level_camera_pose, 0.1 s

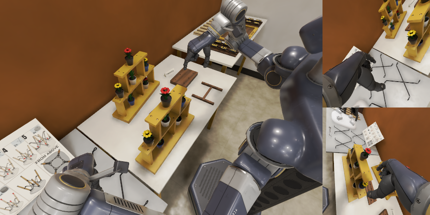R 139 403 599, -4 100 -3, -98 -4 -21, 52, tips 15 1 124, 15 92 126, 7 44 74, -10 40 66, -22 39 59. L -203 493 167, 0 100 0, 46 0 -89, 51, tips 15 -1 124, 15 -92 125, 6 -43 74, -10 -40 66, -21 -39 59. Base. Camera 846, -2 74 67, 100 2 0
R535601400496600497402496479052t500500500i500500500m500500500r500500500l500500500 L449623292500600500546500411051t500500500i500500500m500500500r500500500l500500500 B500500500

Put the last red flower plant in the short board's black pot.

R537601402497600497402496479052l501500500 Ll500500499
